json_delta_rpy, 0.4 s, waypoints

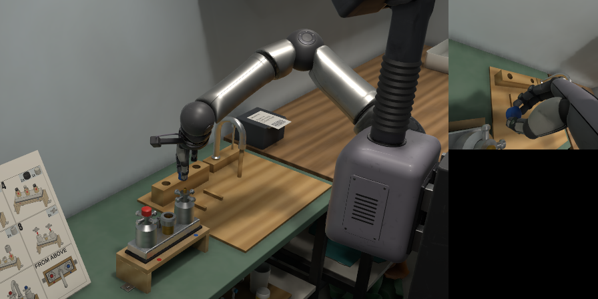R 495 -45 181, 0 0 -100, 60 -80 0, 14, tips 13 25 105, 20 52 105, 5 52 105, -8 35 48. Base. Camera -210 1127 928, 41 -79 -45, -87 -49 7

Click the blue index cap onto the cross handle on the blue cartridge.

{"arm": {"position": {"x": -29.6, "y": 38.3, "z": 12.8}, "rotation": {"roll": -0.2, "pitch": 0.1, "yaw": 0.6}, "grip": 0.00, "thumb": {"thumb_x": 0.7, "thumb_y": 9.1, "thumb_z": -2.2}, "index": {"index_x": -0.5, "index_y": -3.9, "index_z": -1.3}, "middle": {"middle_x": 0.7, "middle_y": -4.4, "middle_z": -1.6}, "ring": {"ring_x": 0.0, "ring_y": 0.3, "ring_z": -0.2}}, "base": {"forward": -0.2, "left": 0.1, "turn_left": 0.0}}
